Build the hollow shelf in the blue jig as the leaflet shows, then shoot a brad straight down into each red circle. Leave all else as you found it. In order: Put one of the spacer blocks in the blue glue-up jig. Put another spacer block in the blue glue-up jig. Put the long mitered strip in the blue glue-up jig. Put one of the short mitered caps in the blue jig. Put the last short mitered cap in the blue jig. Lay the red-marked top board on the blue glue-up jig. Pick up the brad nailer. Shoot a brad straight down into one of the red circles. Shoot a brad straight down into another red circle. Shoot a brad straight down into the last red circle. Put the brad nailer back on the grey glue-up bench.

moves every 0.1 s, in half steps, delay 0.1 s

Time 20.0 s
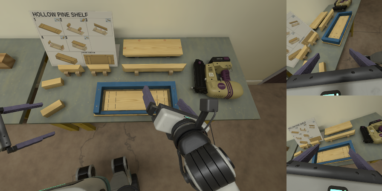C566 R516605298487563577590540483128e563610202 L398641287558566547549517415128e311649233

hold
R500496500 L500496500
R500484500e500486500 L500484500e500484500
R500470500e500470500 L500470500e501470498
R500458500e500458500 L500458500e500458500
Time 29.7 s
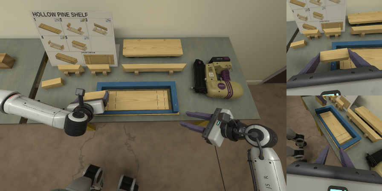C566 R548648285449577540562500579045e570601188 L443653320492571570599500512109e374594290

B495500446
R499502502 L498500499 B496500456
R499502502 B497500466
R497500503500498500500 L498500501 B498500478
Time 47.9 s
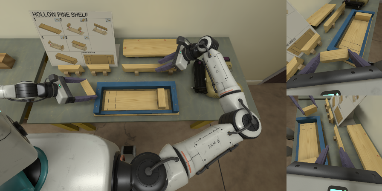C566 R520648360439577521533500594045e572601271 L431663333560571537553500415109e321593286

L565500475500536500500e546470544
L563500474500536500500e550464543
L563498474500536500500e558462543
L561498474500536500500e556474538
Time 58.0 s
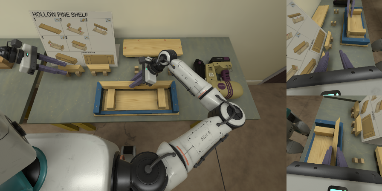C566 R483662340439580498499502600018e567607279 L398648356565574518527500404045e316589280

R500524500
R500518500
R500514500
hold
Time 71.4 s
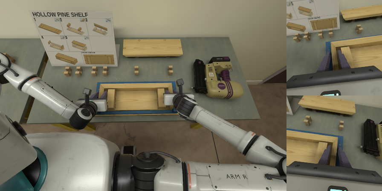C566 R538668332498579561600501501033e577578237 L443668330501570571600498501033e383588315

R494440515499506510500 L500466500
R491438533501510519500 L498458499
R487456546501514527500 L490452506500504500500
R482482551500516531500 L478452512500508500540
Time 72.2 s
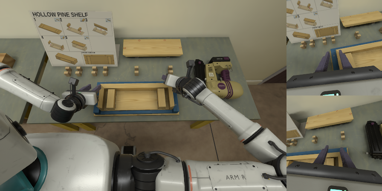C566 R533654347484576563594532484050e578584240 L437652333506570571600497493051e368577312

R485498554502516530500 L456480525502514501500
R484498556502516530500 L454482524500514500500
R484500556502518532500 L453480526500514500500
R485498554502518532500 L451482526502514501500e419486448
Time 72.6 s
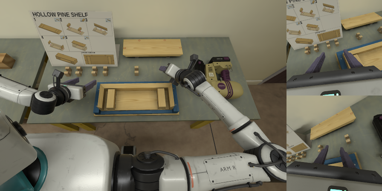C566 R530654359475571566581553474050e578597247 L427648339514569571598498483080e349573305

R485498554502518532500 L454482524502516501500e422490443
R485498554500518531500 L454482524502516501500
R484498556500518529500 L453482526502514501500
R484498556502518530500 L453482526502514501500
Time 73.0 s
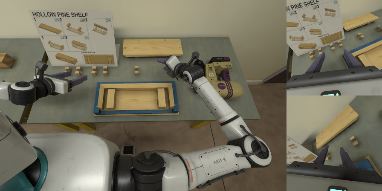C566 R527654369468565569564568465050e576609254 L418644344521569570596498473080e331571292

R487496554502518532500 L453480526500514500500
R487496554502518532500 L454480524500514500500e453502439
R486496556502518532500 L454482524502514501500e458508443
R486498556502518532500 L454482524502516501500e461522446
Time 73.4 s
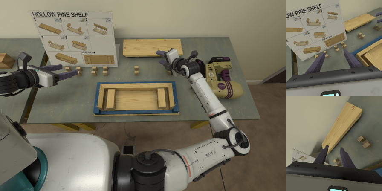C566 R524653381463557574541581458050e571619261 L407640349529568567593498462080e319573279

R487506554502518530500 L452484524502516501500
R487516553502518530500 L454482522502514501500
R490544545501516525500 L461484520502512501500
R494570536501512519500 L467486520501510502500e484520477
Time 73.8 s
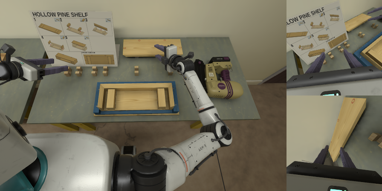C566 R520654395461546580512588455050e565628268 L396636355537567564587499451080e311577268

R496574522501506511500 L471492515499508502500e490518485
R500560508501504504500 L476494512500508500500
R502536501 L485492508502506501500
R500518500 L491496504
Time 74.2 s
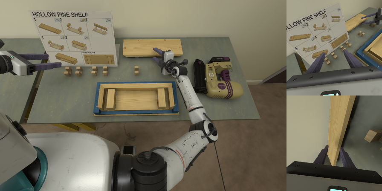C566 R519669400461542582500589455050e558636271 L390633358542567562583499445080e309580264

hold
L499500502
hold
hold
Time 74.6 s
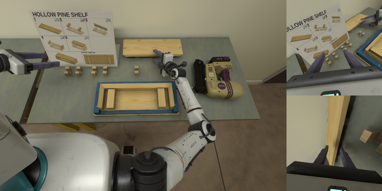C566 R519671400462542583500589455050e558637270 L389633359542567562583500444080e309580263

R494504513
R487510525500498500500
R482516536 L500500500
R482516541502500501500
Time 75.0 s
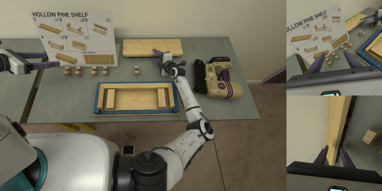C566 R517672403461542582501589455050e555638273 L389633359542567562583500444080e309580263

R483514537504500499500
R486508527506500500500
R494494515
R499482504504502499500
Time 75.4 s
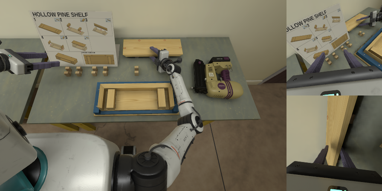C566 R514675410461539583501591457050e548640280 L389633359542567562583500444080e309580263

R501464502510502501500
R499454502512500501500
R501466502508500500500
hold
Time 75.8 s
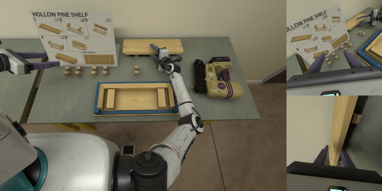C566 R514669411461534586500593463050e549640279 L389632359542567562583500444080e309580263

hold
R500498500500500500460
R498500499500500500460
R498500499500500500460
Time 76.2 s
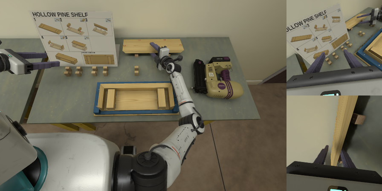C566 R514667411461533586500593464050e550640279 L389632359542567562583500444080e309580263

hold
R501498498500500500480
hold
hold
hold
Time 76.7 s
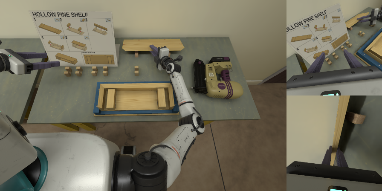C566 R514667411461533586501593464019e550640279 L389633359542567562583500444080e309580263

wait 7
R502474499
R501448496
R494422486
R486416469
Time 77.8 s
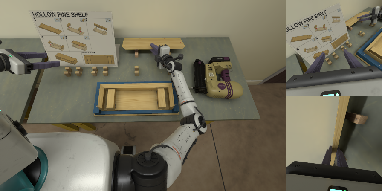C566 R514662411462534586500593463019e552637279 L389633359542567562583500444080e309580263

R481426455e529488471
R479444450
R483462458
R487472471
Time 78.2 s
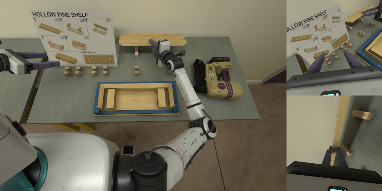C566 R511648402462534586501593463019e558634273 L389632359542567562583500444080e309580263

R494486486
R497494495
hold
hold
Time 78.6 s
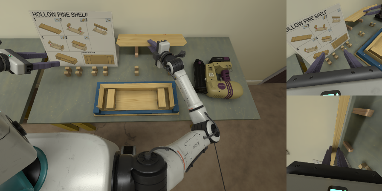C566 R509644398461534586500593463019e560634271 L389633359542567562583500444080e309580263

B497500498
B488500490
R501496498504500501500 B474500480
R504494495 B461501470
L502496494 B451502462
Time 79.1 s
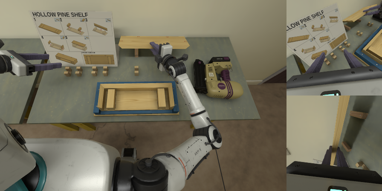C566 R514645392464534587499593464019e561634262 L393633356544567560581500442080e310580262

L501498498 B443502456
R501496498 B439503453
B438503452
B441503454
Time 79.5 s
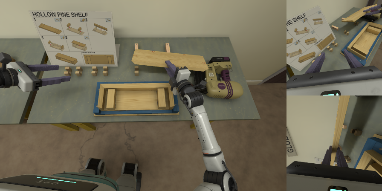C566 R534644357475533591494593464019e564634222 L409633337551567554573500432080e315580255

B447502458
B455502464
B466501473
R497498503 B479500483
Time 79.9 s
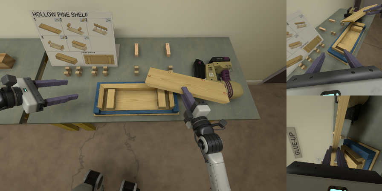C566 R549644319487533594490593466019e561634182 L422632316557567547564500423080e319580247

R496500505 L498502501 B492500493
hold
R499498504
hold
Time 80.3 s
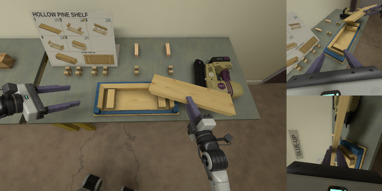C566 R551644311490533594489593466019e560634173 L425633311559567546561500421080e319580245

hold
hold
hold
R475502499506496500500
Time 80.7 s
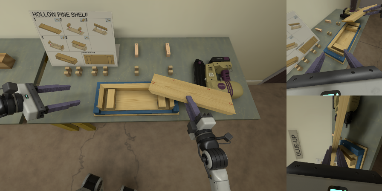C566 R551644311490533594489593466019e560634174 L425633311559567545561500421080e319580245

R450506501509492498500
R425510502513490497500
R410510504516488496500
R400514501518486497500e470538502
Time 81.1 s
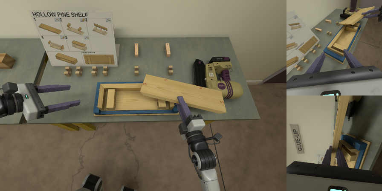C566 R539646312485527595492596472019e557638173 L425633311559567545561500421080e319580245

R400514501517486499500e470534504
R400514501517486499500
R400514501517484499500
R400514501517484499500
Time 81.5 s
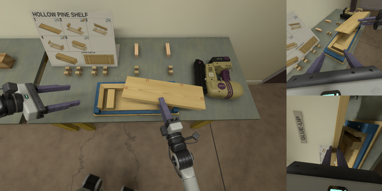C566 R518650312475516596496598483019e550647174 L425633311559567545561500421080e319580245

R402514502518486497500
R404514500518488497500
R409514499515488498500
R423510499513488499500
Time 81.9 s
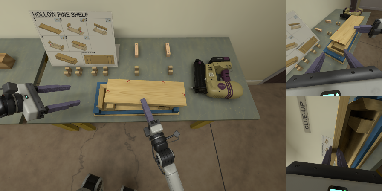C566 R497654313466505594499600494019e542653177 L425633311559567545561500421080e319580245

R444506499509492498500
R467504499507496498500
R484500500504498499500
hold
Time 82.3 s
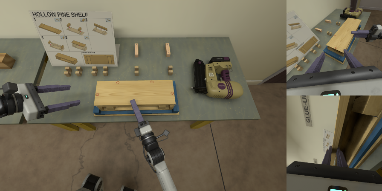C566 R486656313461500592500600500019e538655180 L425633311559567545561500421080e319580245

R498496499
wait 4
R500498500
hold
hold
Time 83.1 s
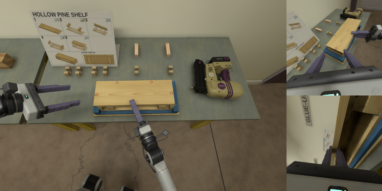C566 R485656313461501592500600499019e538655180 L425633311559567545561500421080e319580245

R500496500
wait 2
R506510502504500499500
R512524501
R512532501502502501500
R505530504
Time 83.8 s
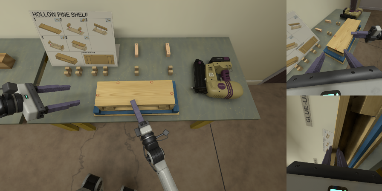C566 R487658313461499592500600501019e540653181 L425633311559567545561500421080e319580245

R497524503e496502505
R499514504e496502505
R499510502e499500504
R499508502e501498504
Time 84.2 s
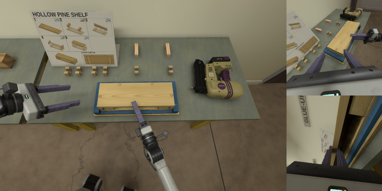C566 R487664314461500592500600500019e540654182 L425633311559567545561500421080e319580245

R500506500e499500502
R500500500
hold
hold
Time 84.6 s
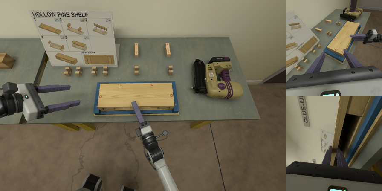C566 R487665314461500592500600501019e540653182 L425632311559567545561500421080e319580245

hold
R500500500500500500515
hold
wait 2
R499502496
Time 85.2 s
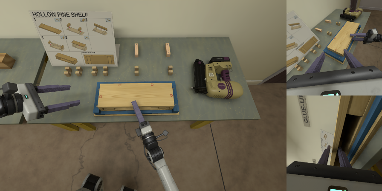C566 R487665314461500592500600501034e540653183 L425632311559567546561500421080e319580245

R500502479
R501500461
R503494453
R504482457
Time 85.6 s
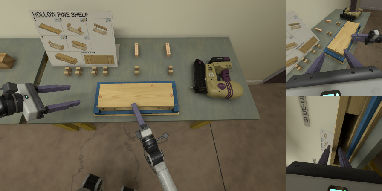C566 R487665311461500592500600500034e540654178 L425633311559567545561500421080e319580245

R508454473
R513428489499498498540
R524424494497496487500e530476496
R534438491494496476500e551456502
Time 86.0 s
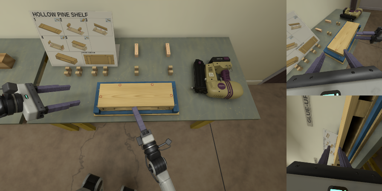C566 R489656303461500592501600500034e541655171 L425632311559567545561500421080e319580245

R538462490492494469500e563440505
R540482490491494464500e565430506
R539492488491494464500e560424507
R541494489491494464500e553426504
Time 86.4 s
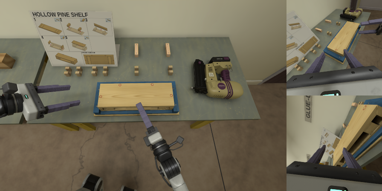C566 R497647301459515590523597495074e553643171 L425632311559567546561500421080e319580245

R541494489489492464500e545430504
R541494489489492464500e536434504
R539494488489492464500
R541494489489492464500
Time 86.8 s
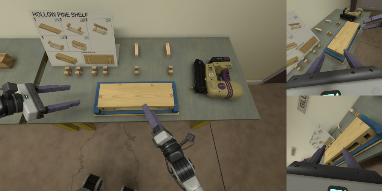C566 R506645299461532586549587490074e563628172 L425633311559567546561500421080e319580245

R541494489491494464500
R543492487491494464500
R543492487489494464500
R543492489489492464500
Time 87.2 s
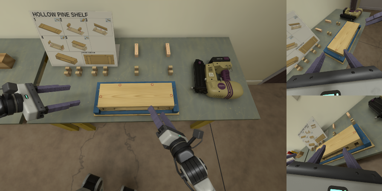C566 R515644296468548582571569487074e567619172 L425632311559567546561500421080e319580245

R543492489489492464500
R545492488491494464500
R545490488491494464500
R545490488489494464500
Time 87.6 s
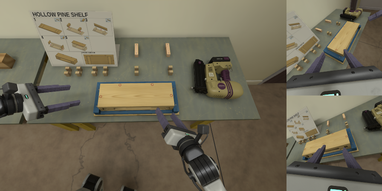C566 R525642293479561576588546487074e569613174 L425633311559567546561500421080e319580245

R544490490489494464500
R543492489491494464500
R541492489491494466500
R538490490492494469500
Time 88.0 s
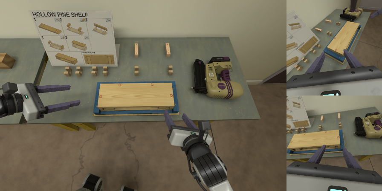C566 R535640291494570571598519489074e569609176 L425633311559567546561500421080e319580245

R529492494494496478500
R520496495496498484500
R511498497
hold
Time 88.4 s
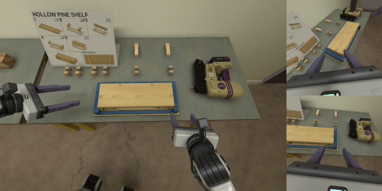C566 R541638289505574567600501492074e569607178 L425632311559567546561500421080e319580245

hold
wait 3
R499502502
hold
hold
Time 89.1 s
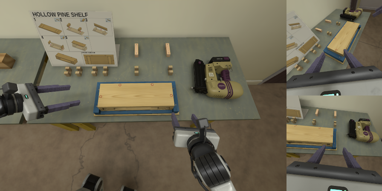C566 R542638289505574567600500492074e569607178 L425632311559567546561500421080e319580245

hold
B501500497
B501500489
B500500478
R501500498 B500500466
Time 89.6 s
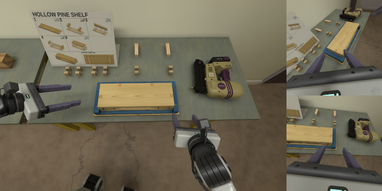C566 R542638289505574567600500492074e569607176 L426632311559567545561500420080e320580247

R501500496 L502498499 B500500455
R502500499 B500500446
L502500501 B500500438
R501500498 B500500431
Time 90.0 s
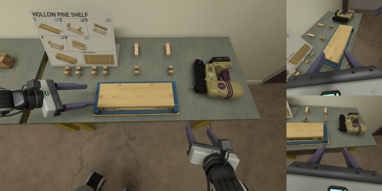C566 R558638272515574566598500478074e569607158 L446632311565567537549500413080e331580261

B500500427
L502500499 B500500424
R500500500 B500500423
B500500423
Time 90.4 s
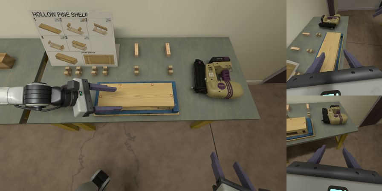C566 R578638242529574561590500457074e564607128 L477632305571567522529500404080e354580281

B500500426
B500500431
B500500438
L498500501 B500500446
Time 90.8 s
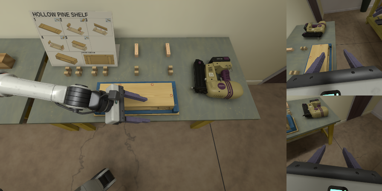C566 R590638212540574554580500440074e551607100 L503632293574567507509500400080e382579296

R499500502 B500500455
B500500465
B500500476
R499500502 L498500501 B500500488
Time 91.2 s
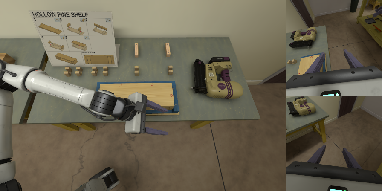C566 R595638185549574547569500428074e540607084 L523632280574567494493500400080e400580302

R499500504 L497500503 B503500497
R499500504498500499500 B511500500
B523500500
B534500500
